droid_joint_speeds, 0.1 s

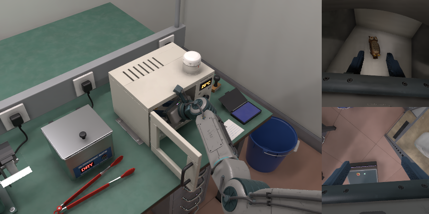R joints 48 0 68 0 -116 0, 725 -239 979, 0 0 -100, 0 -100 0, 110. L joints 26 25 54 -31 -46 69, 694 662 817, 47 72 -51, 84 -54 1, 47. Torso joints 811. Camera -107 588 1652, 69 6 -72, 10 -100 1

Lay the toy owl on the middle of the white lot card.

[0.00, 0.00, 0.01, 0.00, 0.00, 0.00, 0.00, 0.29, 0.04, -0.58, -0.14, 0.34, 0.12, 0.57, 0.000]
